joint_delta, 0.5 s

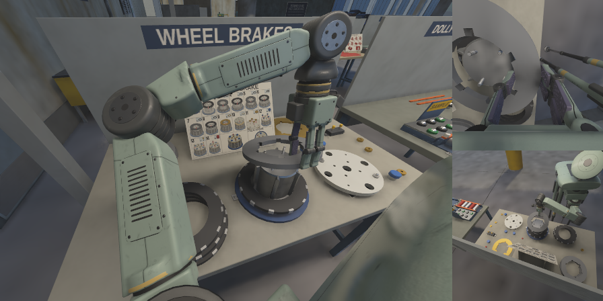R joints 7 116 67 98 47 104 -11, 373 -378 234, -21 6 -98, -93 28 22, 46. Torso joints 618. Base. Head -34 40. Camera 227 -48 507, 63 -43 -64, -56 -83 0

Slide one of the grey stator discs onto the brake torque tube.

R499490497620606464429489 E500500
